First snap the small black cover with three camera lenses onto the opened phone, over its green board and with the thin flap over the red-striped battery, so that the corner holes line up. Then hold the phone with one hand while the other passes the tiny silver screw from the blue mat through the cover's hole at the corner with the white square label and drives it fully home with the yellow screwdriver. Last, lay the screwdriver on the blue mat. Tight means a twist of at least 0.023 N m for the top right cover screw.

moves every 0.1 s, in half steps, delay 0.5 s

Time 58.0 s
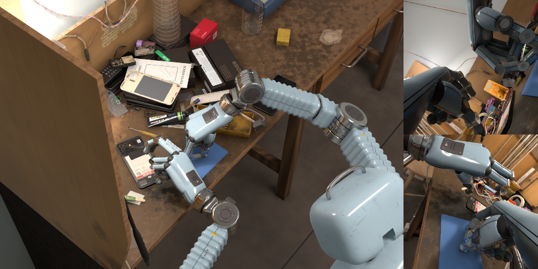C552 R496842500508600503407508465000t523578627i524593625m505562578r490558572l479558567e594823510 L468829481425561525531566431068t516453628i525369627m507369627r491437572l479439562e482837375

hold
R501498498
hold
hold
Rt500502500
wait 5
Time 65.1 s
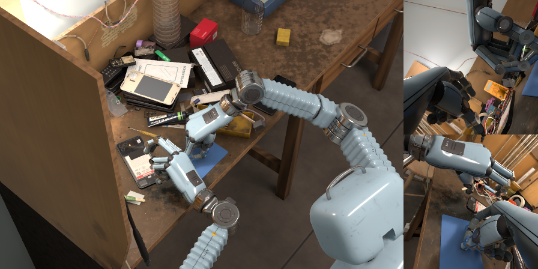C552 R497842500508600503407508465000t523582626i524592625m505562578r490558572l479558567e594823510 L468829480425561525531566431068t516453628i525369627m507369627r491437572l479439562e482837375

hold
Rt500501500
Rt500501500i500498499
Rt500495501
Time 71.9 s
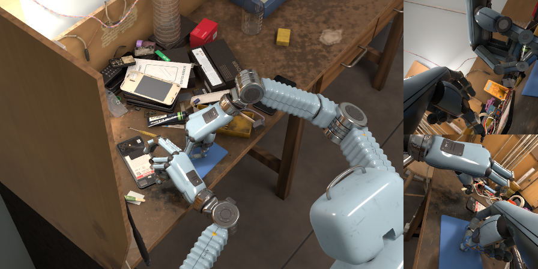C552 R496842500508600503407508465000t523581626i524593624m505562578r490558572l479558567e594823510 L468829481425561525531566431068t516453628i525369627m507369627r491437572l479439562e482837375

hold
hold
hold
hold
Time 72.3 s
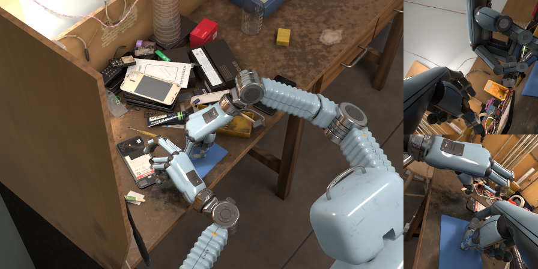C552 R496842500508600503407508465000t523581626i524594625m505562578r490558572l479558567e594823510 L468829481425561525531566431068t516453628i525369627m507369627r491437572l479439562e482837375

hold
hold
Rt500502499i500499500
hold
hold
Rt500501500
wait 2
Rt500502499
Rt500503499
Rt500502499
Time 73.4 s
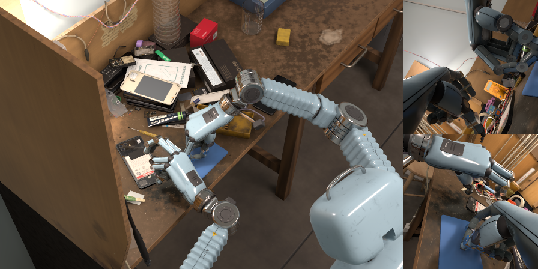C552 R496842500508600503407508465000t523582626i524595625m505562578r490558572l479558567e594823510 L468829481425561525531566431068t516453628i525369627m507369627r491437572l479439562e482837375

Rt500501500
hold
hold
Rt500503499
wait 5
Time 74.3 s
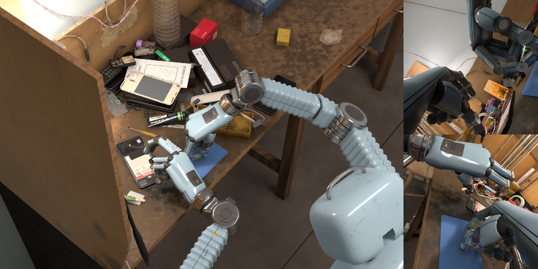C552 R496842500508600503407508465000t523581626i524595625m505562578r490558572l479558567e594823510 L468829481425561525531566431068t516453628i525369627m507369627r491437572l479439562e482837375

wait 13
R503498500500498500500
R501498498500496500500
R500498500500492500500
R500498500500488500500
R501498498500486500500
R501498498502484501500
R500498500502484501500
R501500498500486500500
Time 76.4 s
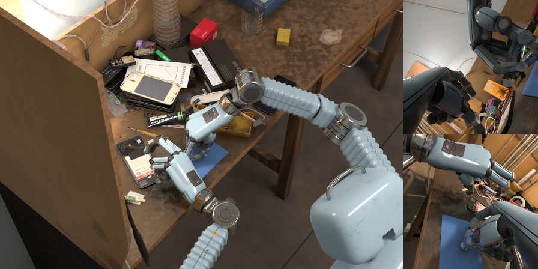C552 R497842500508600503408509463000t523582626i524595625m505562578r490558572l479558567e594823510 L468829481425561525531566431068t516453628i525369627m507369627r491437572l479439562e482837375

R501500498500490500500
R500498500500494500500
hold
hold
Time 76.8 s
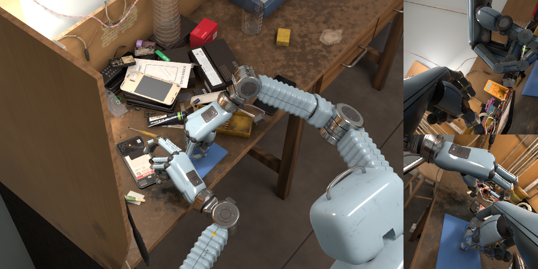C552 R497842500507600505412508453000t523582626i524595625m505562578r490558572l479558567e592823509 L468829481425561525531566431068t516453628i525369627m507369627r491437572l479439562e482837375

hold
R500502500
hold
R501502498
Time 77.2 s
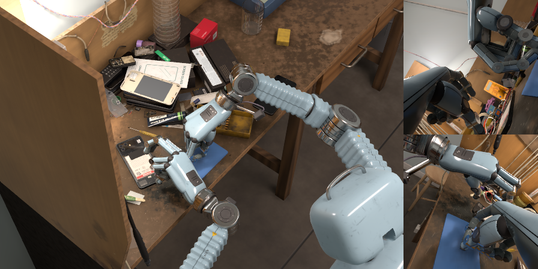C552 R497842500507600505416508447000t523582626i524595625m505562578r490558572l479558567e589823508 L468829481425561525531566431068t516453628i525369627m507369627r491437572l479439562e482837375

R501502498
hold
hold
hold
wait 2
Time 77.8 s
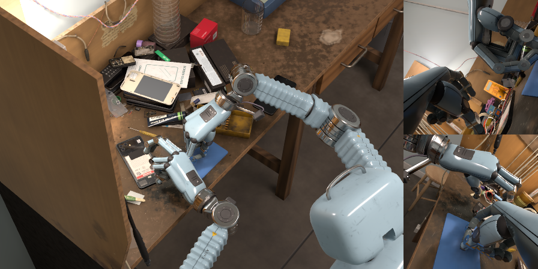C552 R496842500507600505416508447000t523582626i524595625m505562578r490558572l479558567e589823508 L468829481425561525531566431068t516453628i525369627m507369627r491437572l479439562e482837375

hold
hold
hold
hold
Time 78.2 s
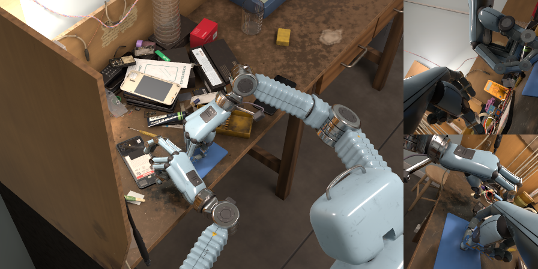C552 R496843500507600505416508447000t523582626i524595625m505562578r490558572l479558567e589824508 L468829481425561525531566431068t516453628i525369627m507369627r491437572l479439562e482837375

hold
hold
hold
hold
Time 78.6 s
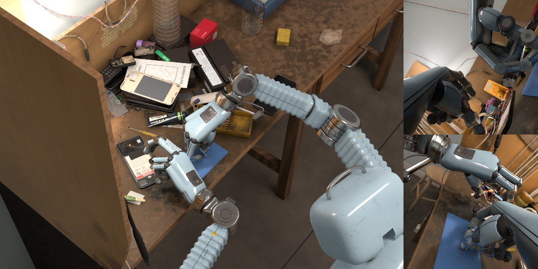C552 R496843500507600505416508447000t523582626i524595625m505562578r490558572l479558567e589824508 L468829481425561525531566431068t516453628i525369627m507369627r491437572l479439562e482837375

hold
hold
hold
hold
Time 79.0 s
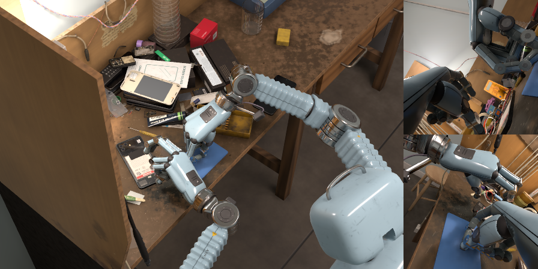C552 R496843500507600505416508447000t523582626i524595625m505562578r490558572l479558567e589824508 L468829481425561525531566431068t516453628i525369627m507369627r491437572l479439562e482837375

hold
hold
hold
hold
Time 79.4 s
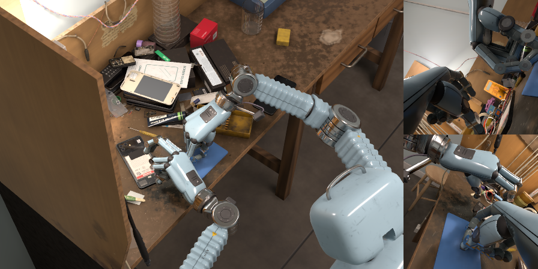C552 R496843500507600505416508447000t523582626i524595625m505562578r490558572l479558567e589824508 L468829481425561525531566431068t516453628i525369627m507369627r491437572l479439562e482837375

hold
hold
hold
hold
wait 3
